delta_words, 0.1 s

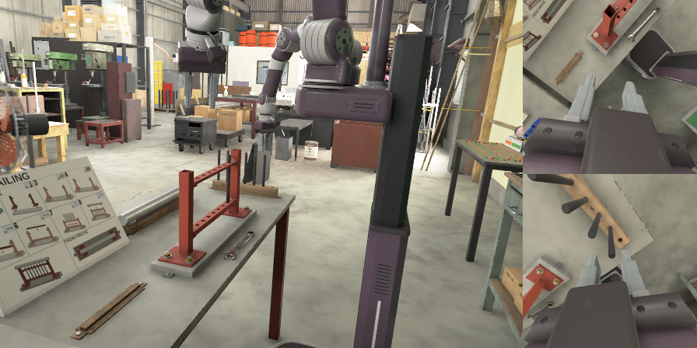R 30 304 1704, 0 100 1, 74 -1 68, 32. L -132 55 856, -8 94 34, 97 0 25, 42. Base. Camera 527, 1 24 97, 100 -5 0

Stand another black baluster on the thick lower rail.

R right 1 down 4 L right 0 B500500500
